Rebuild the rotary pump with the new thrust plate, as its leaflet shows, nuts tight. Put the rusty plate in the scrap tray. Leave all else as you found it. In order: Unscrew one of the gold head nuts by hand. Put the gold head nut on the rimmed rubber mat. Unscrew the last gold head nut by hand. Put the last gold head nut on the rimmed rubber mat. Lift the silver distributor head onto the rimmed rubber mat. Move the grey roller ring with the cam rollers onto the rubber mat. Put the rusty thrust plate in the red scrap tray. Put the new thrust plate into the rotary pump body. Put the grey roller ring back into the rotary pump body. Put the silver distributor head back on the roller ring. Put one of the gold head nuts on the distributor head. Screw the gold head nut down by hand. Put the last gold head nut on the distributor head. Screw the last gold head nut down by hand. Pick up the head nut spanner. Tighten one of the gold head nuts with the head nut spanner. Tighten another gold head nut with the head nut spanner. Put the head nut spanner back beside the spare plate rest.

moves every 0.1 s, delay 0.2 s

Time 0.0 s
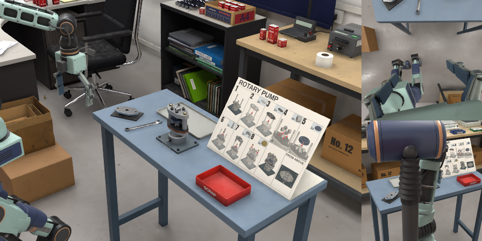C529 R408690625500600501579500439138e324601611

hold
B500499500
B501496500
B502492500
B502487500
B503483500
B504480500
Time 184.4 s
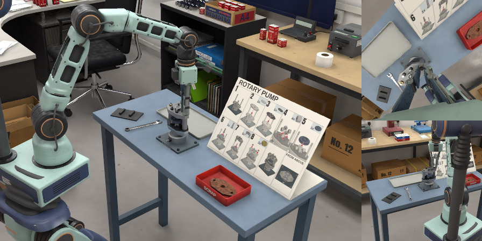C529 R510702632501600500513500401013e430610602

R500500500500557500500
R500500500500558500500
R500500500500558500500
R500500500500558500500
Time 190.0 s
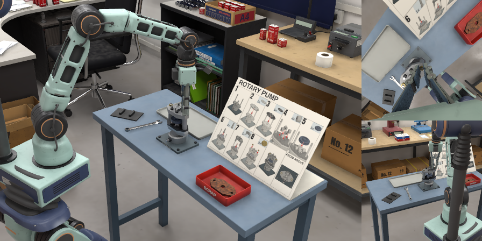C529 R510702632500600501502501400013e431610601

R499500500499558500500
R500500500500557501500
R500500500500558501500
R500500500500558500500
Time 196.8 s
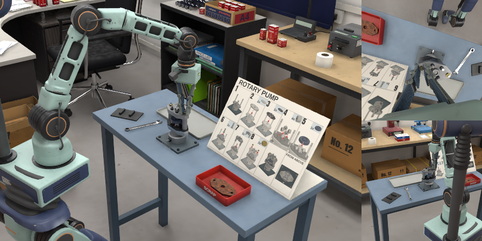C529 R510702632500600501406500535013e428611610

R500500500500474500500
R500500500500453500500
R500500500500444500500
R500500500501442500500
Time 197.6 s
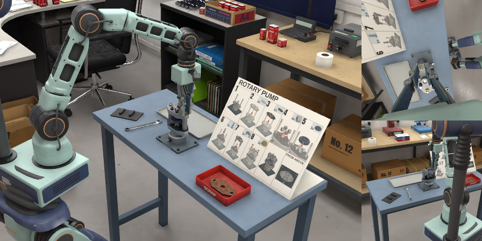C529 R510703632500600501430500429020e429610606

R500500500501442500500
R500500500501442500500e503499489
R500500500500442499500
R500500500500442499500
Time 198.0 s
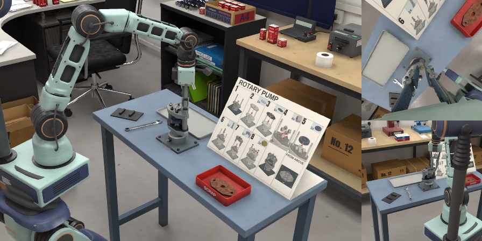C529 R510703632500600501511501401020e430610603

R500500501500443500500
R500500499500443500500
R500501500500443500500
R500500500500442500500
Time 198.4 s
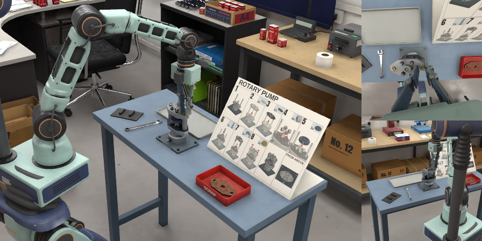C529 R510702632501600501583500445020e432610599

R500500500500442500500
R500500500501442500500
R500500500500442500500
R500500500500442499500
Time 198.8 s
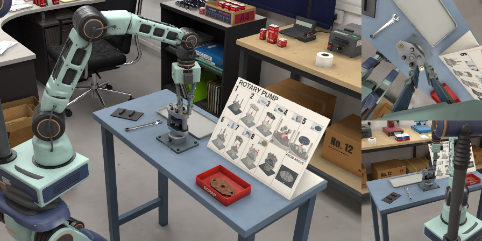C529 R510703632500600501596500529020e433610596

R499500500501443499500
R500500500500443500500
R500500500500443500500
R500500500500447500487
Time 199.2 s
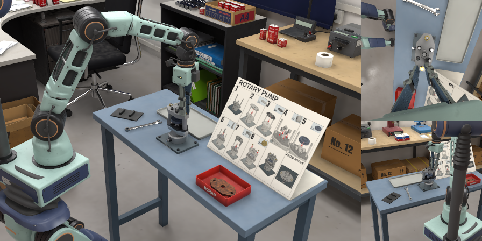C529 R509703632500600501538499592020e434610593

R500500500500467500500
R500500500500494500500
R500500500500525500500
R500500500500547500500
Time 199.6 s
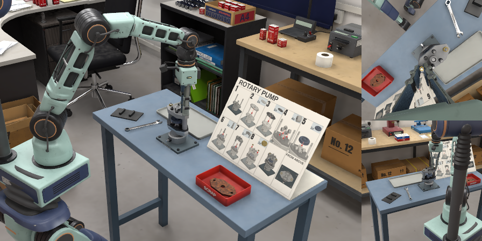C529 R510703632500600500478500598013e436611590

R500500500500556500500
R500500500500558500500
R500500500500558500500
R500500500500558501500
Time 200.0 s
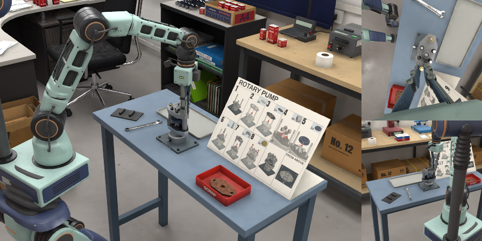C529 R510703632500600501546499589013e434610593

R500500499500558501500
R500500499499557501500e499500504
R500500499499558501500
R500500499499558501500
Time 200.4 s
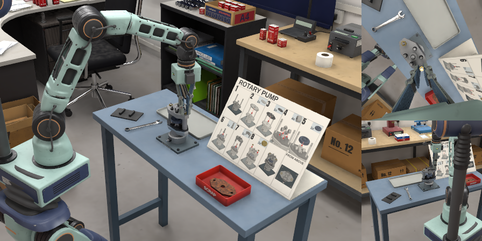C529 R510703632500600501598499521013e433610596

R499500499500557500500
R499500499500558500500
R499500499499558501500
R499500499499558501500
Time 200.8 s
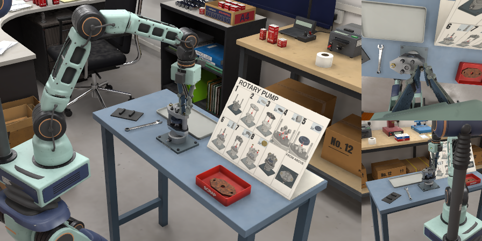C529 R510703632501600501579500438013e432610598

R499500499500557501500
R499500500500558501500
R499500500500558501500
R499499500499558500500
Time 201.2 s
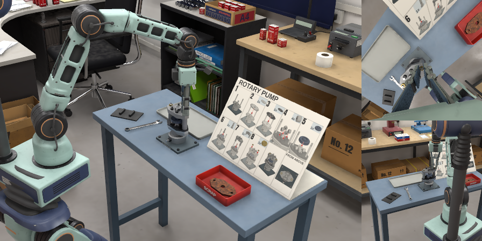C529 R510703632500600501503501400013e431610602

R499499500499557500500
R499499500500558500500
R499499500500558500500
R500499500500558500500
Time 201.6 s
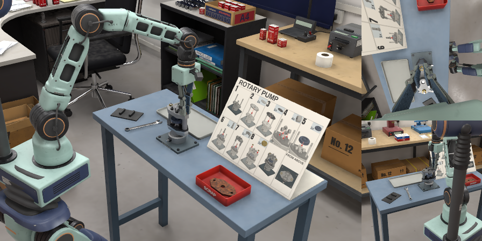C529 R510703632500600500424500435013e429610605

R500499500500558500500
R500499500500554500500e499501504
R500499501500533500500
R500499500500511500500
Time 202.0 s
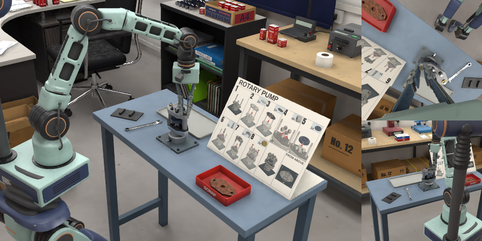C529 R510703632500600501401500517013e428610609

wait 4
R500498501
hold
hold
R500498500500499500510
R500499500500494500507
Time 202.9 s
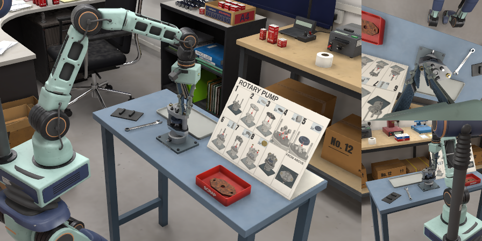C529 R510703632500600500406500535013e428611609

R500499500501474500500
R500500500500454500500
R500500500500445500500
R500500500500443500500
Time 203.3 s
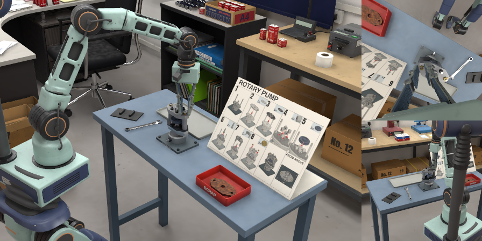C529 R510702632500600501400500508020e428610608

R500500499500441500500
R499500500500442500500
R500500500500443500500
R500500500501443500500
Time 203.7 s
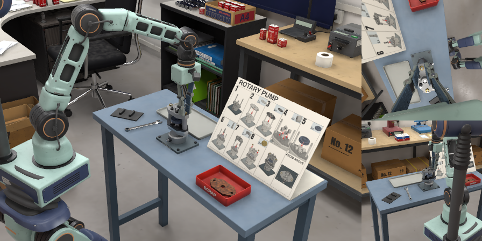C529 R510702632500600500430500428020e429610605

R500500500501442500500
R500500500500442500500
R500500500500442500500
R500501500500443500500
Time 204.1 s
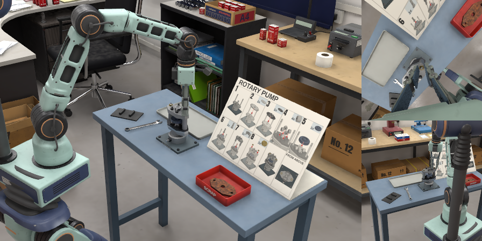C529 R510702632500600501511501401020e430610602

R500500500500443500500
R500500500500442500500
R500500500500442499500
R499500500501442499500
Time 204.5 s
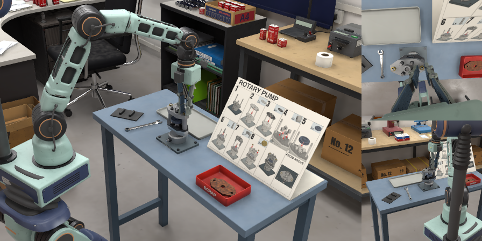C529 R510702632500600500583500445020e432610599

R499500500500442500500
R500500500500443500500
R501500500500442500500
R500499499500442500500
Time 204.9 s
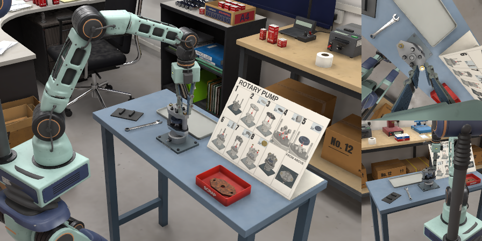C529 R509702632500600501596500529020e432610596

R500500500500442500500
R500500500501443499500
R500500500501442499500e504501489
R500500500500446500487
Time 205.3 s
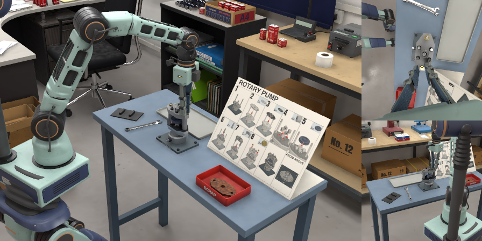C529 R510702632500600500539500592020e434610593

R500500500500469500500
R500500500500495500500
R499500500500523500500
R499500500500545500500
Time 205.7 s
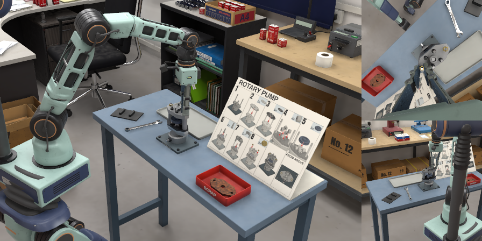C529 R510703632500600501479499598013e436611590

R499500500500554500500
R500500500500556501500
R500500500500556501500
R500500500500555501500
